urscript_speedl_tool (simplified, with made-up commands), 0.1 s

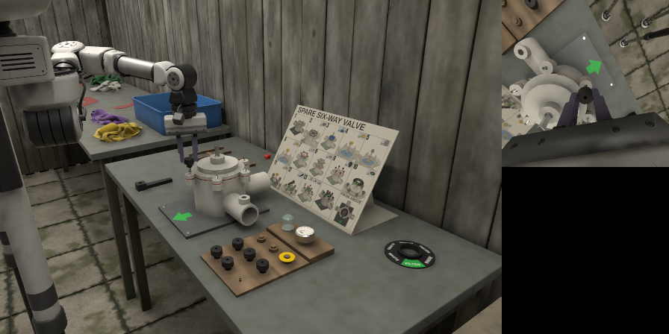R -188 361 1012, -1 100 0, -98 -1 -21, 26. Base. Camera 1310, -1 37 93, 100 3 0

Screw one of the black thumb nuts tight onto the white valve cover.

speedl(in_tool([-0.001, 0.006, 0.027, 0.06, -0.01, -0.68]), a=5)
rq_move(218)
set_base([0.000, 0.000, 0.00])
